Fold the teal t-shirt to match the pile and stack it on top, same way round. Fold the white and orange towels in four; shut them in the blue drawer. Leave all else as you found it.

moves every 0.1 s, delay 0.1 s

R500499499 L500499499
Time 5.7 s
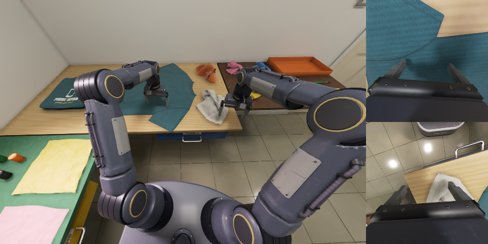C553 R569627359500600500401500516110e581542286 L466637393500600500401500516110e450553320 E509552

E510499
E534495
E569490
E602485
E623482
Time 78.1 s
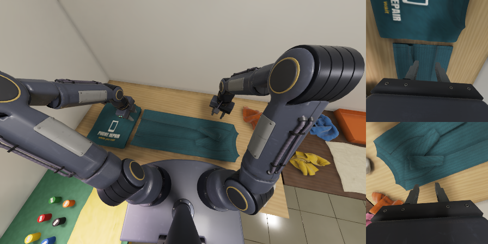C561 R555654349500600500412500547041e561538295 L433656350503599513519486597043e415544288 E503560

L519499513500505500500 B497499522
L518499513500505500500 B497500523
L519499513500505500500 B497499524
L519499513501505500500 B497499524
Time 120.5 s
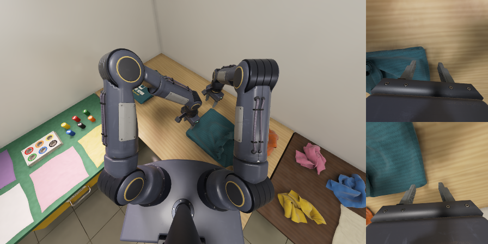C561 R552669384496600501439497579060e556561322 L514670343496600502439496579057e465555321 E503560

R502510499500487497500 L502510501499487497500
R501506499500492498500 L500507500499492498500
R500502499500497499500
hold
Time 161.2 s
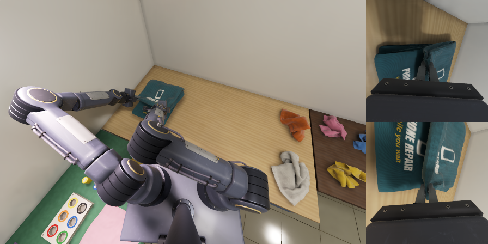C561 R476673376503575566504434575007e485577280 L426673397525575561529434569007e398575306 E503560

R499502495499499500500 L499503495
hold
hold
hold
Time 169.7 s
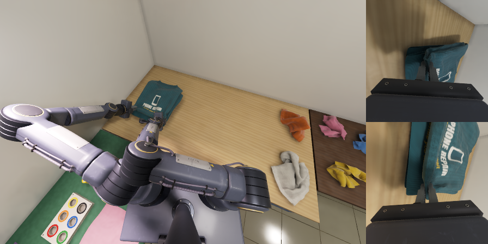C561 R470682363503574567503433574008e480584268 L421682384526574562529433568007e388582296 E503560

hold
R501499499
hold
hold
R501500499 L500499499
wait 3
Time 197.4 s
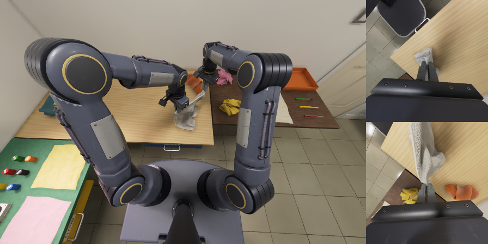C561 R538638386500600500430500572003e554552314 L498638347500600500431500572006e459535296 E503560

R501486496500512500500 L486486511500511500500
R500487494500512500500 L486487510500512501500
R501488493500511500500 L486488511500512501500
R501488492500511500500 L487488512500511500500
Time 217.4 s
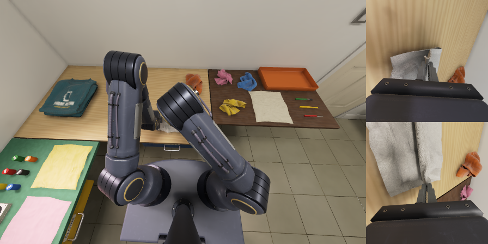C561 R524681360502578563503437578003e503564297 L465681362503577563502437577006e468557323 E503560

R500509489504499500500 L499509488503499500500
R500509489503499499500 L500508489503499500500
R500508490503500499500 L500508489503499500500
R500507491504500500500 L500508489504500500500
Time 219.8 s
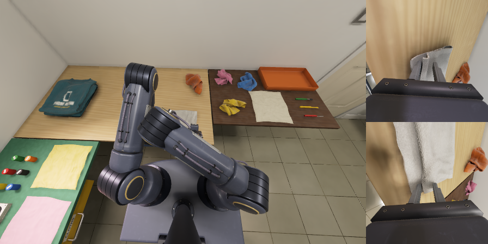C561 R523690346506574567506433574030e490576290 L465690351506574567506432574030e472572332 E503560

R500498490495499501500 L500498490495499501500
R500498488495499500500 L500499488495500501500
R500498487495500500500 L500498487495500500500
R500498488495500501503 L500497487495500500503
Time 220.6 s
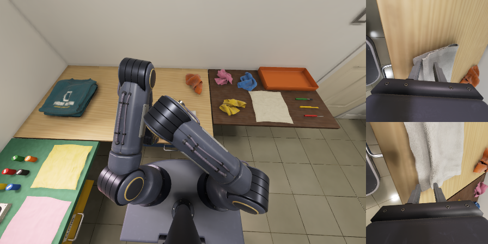C561 R523688338504583556506444582033e496567292 L464689343504583556506444582033e471565328 E503560

R501491498491499501500 L499491497491499501500
R503489498491499501503 L498488496491499501503
R504486498491499500500 L497486495492499501500
R504484498491499500500 L497484496491500501500
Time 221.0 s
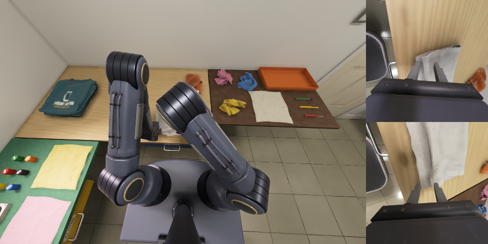C561 R523685337503589546506454589036e506558295 L464686341503589546505454589036e468556322 E503560

R504483498491499501500 L497483497491500501500
R504483499492499501503 L496482497491499500503
R505482499492500501500 L496482498491499500500
R505482498491500500500 L495482498491499501500
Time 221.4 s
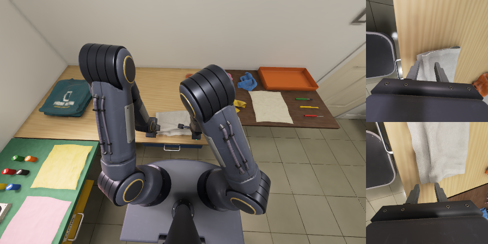C561 R525679337502594534505466594039e519548296 L462679340502594535505465594039e463546312 E503560

R505482499491499500500 L495482498491499501500
R506484499491499500500 L496483499492499501500
R506485499493500501500 L495485500493499500500
R507485500494500501503e524491500 L494486500494500500503
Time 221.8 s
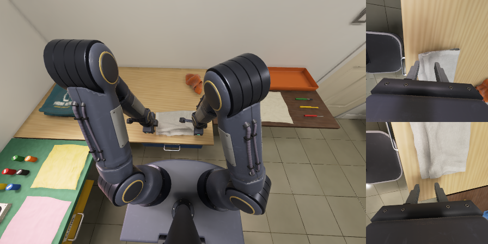C561 R527672337501598522504478597039e531542295 L460672340501597523504477597039e458540303 E503560

R508485500495500500500e523492499 L492485501495500500500
R509486501496500500500e520494498 L492486501496500501500
R510486502496500500500 L491486502495500501500
R511486503495500500500 L491486503495500500500
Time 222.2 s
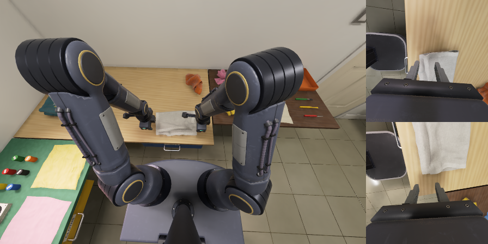C561 R530666337501599515504485599042e540539294 L457666340501599515504485599042e454537299 E503560

R512485503495500500500 L489485504495500500500
R512486503495500500500 L488485504495500500500
R513485503495500500503 L488485505496500501500
R513486504495500500500 L488486505496500501503
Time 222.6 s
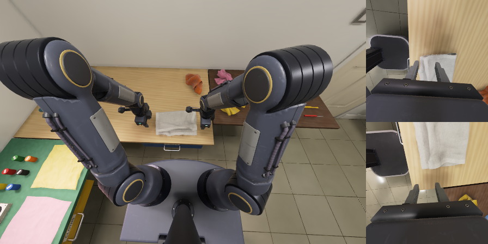C561 R535660339501600508504492600042e548537292 L452660342501600508504492600042e449535295 E503560

R514486505496500501500 L487486506495500500500
R514487505496500500500 L487486506495500500500
R509491502497500500500 L491491504
R504496500
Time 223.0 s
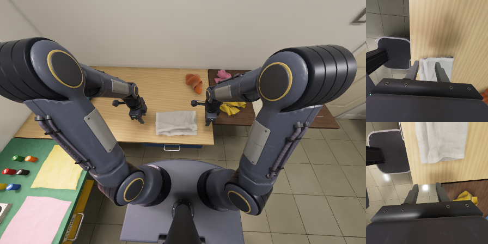C561 R540654341500600501504499600045e554536292 L447654345500600501504499600045e446535294 E503560

hold
hold
hold
hold
R496506501 L505506499500499500500
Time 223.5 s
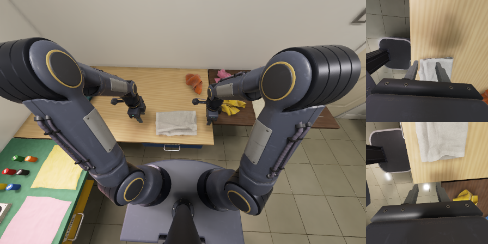C561 R541654341500600500504500600045e554536292 L446654345500600500504500600045e446535294 E503560

R491513502500500500497 L509513499500499500497
R489517504 L511516500500499500500e513506515
R490516504 L511516500500499500500
R491515503 L512515499500498500500
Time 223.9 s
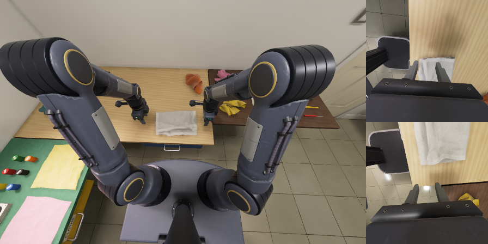C561 R538659343500600499504501600042e551538295 L450659345500600500502500600042e449537298 E503560

R490516503 L512516499
R490516503 L511516499500498500500
R490516504 L511516499500499500497
R490516504500500500497 L511515499501499500500
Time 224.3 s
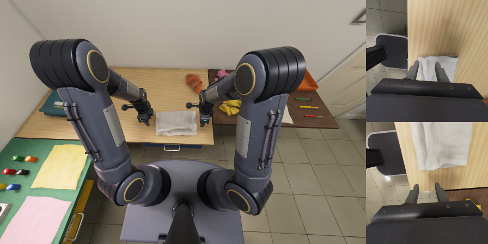C561 R533667345500600500504500600042e545543302 L455667345500600500500500600039e454541305 E503560

R490516503 L512516500501498500500
R490516503 L511516500
R490516503501500500497 L511515500500499500500
R490516503 L511515500500498500500
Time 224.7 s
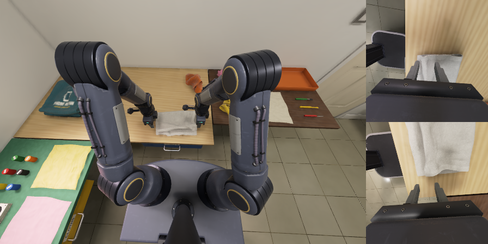C561 R529674346500600499504501600037e540548307 L459674345500600500498500600039e458545311 E503560

R490515504 L511516500500498500497
R490515504 L511515499
R491515503 L511514499500499500500
R494509502 L507509499
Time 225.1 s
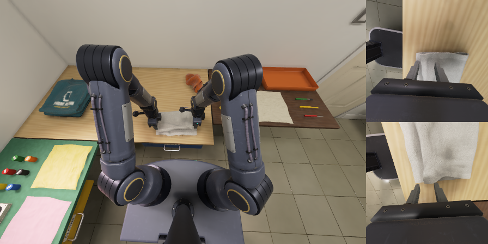C561 R525680348501600500504500600037e537552310 L463679346500600500496500600037e461548315 E503560

hold
R500499499
hold
hold
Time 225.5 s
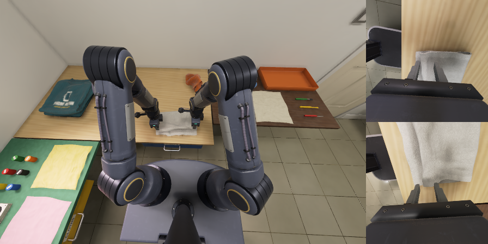C561 R524681348500600500504500600037e535554312 L464681346500600500495500600036e463550316 E503560

hold
hold
hold
R501499499
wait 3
R501506499 L502506498501499500500
R501513498 L503513497501497500500
R501516498 L503516496500497500500
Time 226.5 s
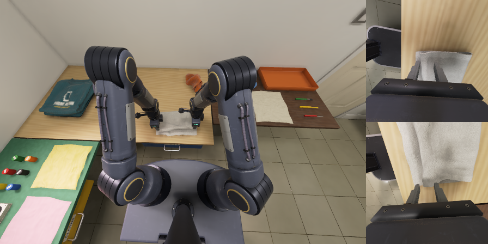C561 R525683348501600500504500600037e535554313 L465683345500600501494499600036e463550317 E503560

R501515498501500500500 L503514496500497500500
R501512498 L503512497501497500500
R501511498 L503511497501497500500
R500510499501500501500 L502510497501497500500
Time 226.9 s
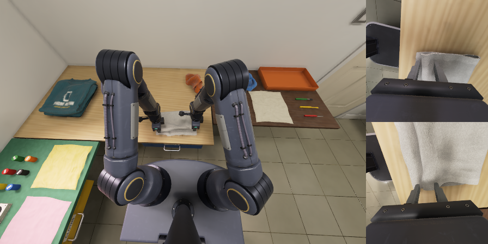C561 R525689348501600501504499600037e534558316 L466689344500600501490499599036e465555321 E503560

R500510499 L501510498501497500500
R501509498 L500509499
R500507499 L500507500
R500506499 L500506499
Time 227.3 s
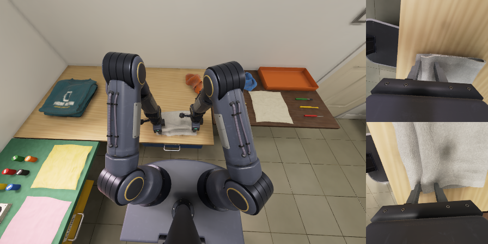C561 R525693348500600501504499600037e534561318 L466693344500600502486498599036e466558324 E503560

R500505499500500500497 L501505499
hold
hold
R500501499500500500509
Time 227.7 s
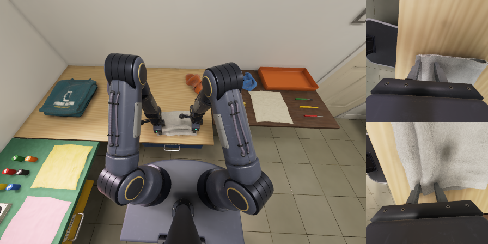C561 R525695348500600501504499600037e533563319 L466695344499600502486498599036e466560325 E503560

R500501499500500500490
hold
R501500499
hold
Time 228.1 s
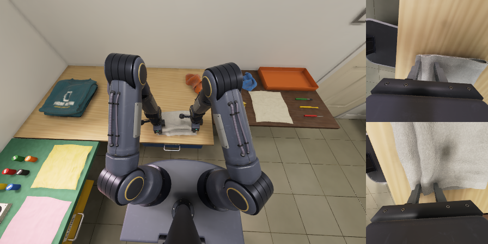C561 R525695348500600502504498600029e533563319 L466694344499600502486498599036e466560325 E503560

R501501499500500500510
hold
hold
hold
hold
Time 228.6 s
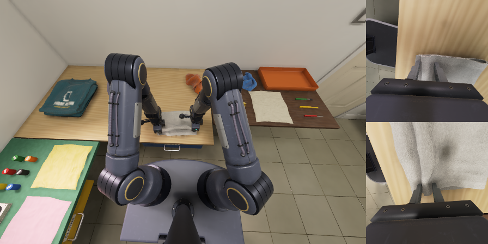C561 R525695348500600502504498600029e533563319 L466694344499600502486498599036e466560325 E503560

R500500499
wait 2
R501501500500500500497 L500501500500500500497
R501500501500500500494 L500501500500500500494
R500500501 L500501501
R500500501499500500490 L500502502500500500490
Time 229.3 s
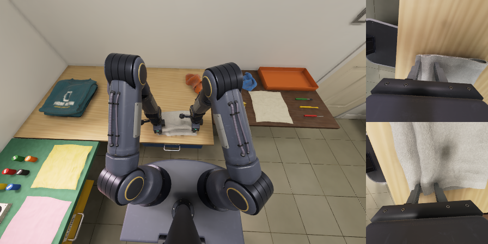C561 R525694348500600502504498600032e533563319 L466694344499600502486498599036e466560325 E503560

R500501501
R501501501500500500497 L500501501500500500497
R501501501500500500490 L500501501
R501500501500500500490 L500502501500500500497
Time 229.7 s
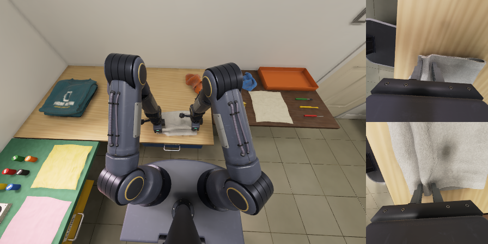C561 R525695349500600502504498600018e533563320 L466694345500600502486498599024e466560325 E503560

R500501500500500500507 L500502501
R500501500500500500507 L500501501500500500497
R501501501 L499501502
R501500502 L499502502500500500497
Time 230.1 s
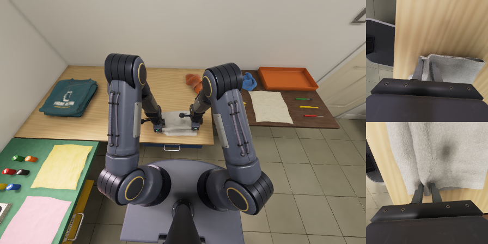C561 R525695350500600502504498600023e533563320 L466694346500600501486498599020e466560325 E503560

R501500501499500499496 L500502502
R501501502500500499493 L500501502501500500497
R501501501500500500500
R500500501500500500493 L499501502500500500492
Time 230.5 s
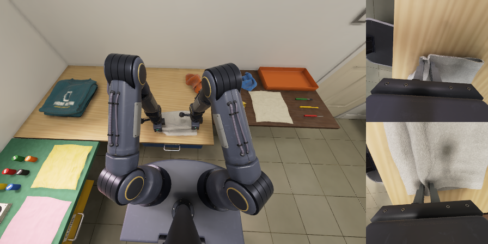C561 R525695351500600502504498600014e533564320 L466694347500600502486498599015e466560326 E503560

R500501501500500500493 L499502502500500500492
R500501501 L500502501
R501501501 L500502501
R501501502 L499502502
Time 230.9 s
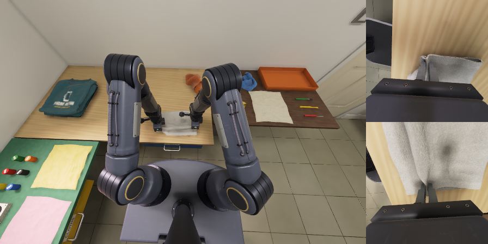C561 R525695352500600502504498600007e533564320 L466694347500600502486498599007e465560326 E503560

L499501502
hold
hold
L500502500
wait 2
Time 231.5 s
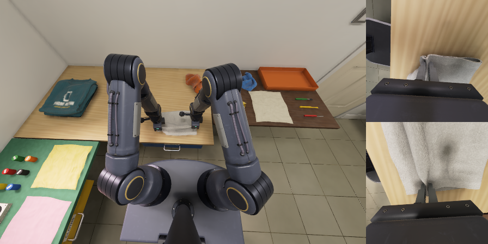C561 R525695352500600502504498600007e533564320 L466694348500600502486498599007e465560326 E503560

R501496502501500500500 L500498502501501500500
R501492504502500500500 L500495503502501500500
R500489505503500500500 L499493503503501500500
R500488504503500500500 L499492503504502500500
R500488504503500500500 L500491503
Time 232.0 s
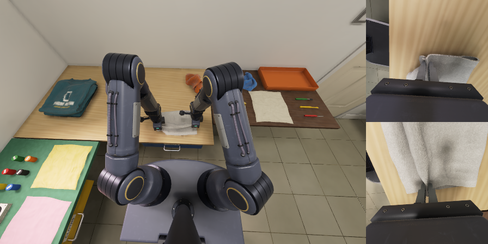C561 R525692353500600504504496600006e533562318 L466693349500600504487496599007e465559324 E503560

R501488504503500500500 L501491503503502500500
R501488505503500500500 L500491504503502500500
R501489504503500500500 L500492503503502500500
R500489504503500500500 L500492503503501500500
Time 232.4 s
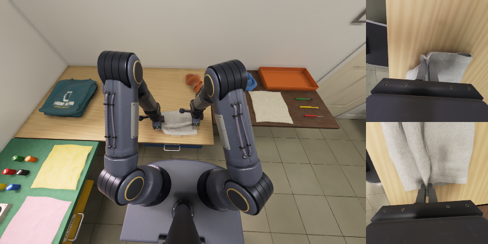C561 R525687355500600508504492600006e534559316 L466689351500600508490492599006e464556322 E503560

R500489504503500499500 L500491503503501500500
R501488504503500499500 L500491504503502500500
R501489504503500500500 L500492503503502500500
R500493502 L501495502
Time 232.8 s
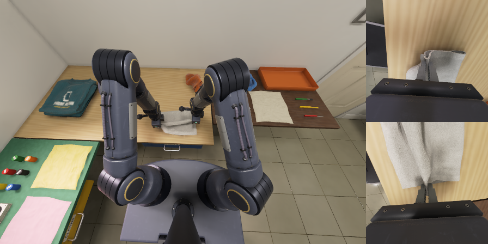C561 R525683357501599512504488599006e533556313 L466686352501599512492488599006e464553320 E503560

R500497500 L501497500
hold
hold
hold
R499491506501500500500 L500496502501500500500
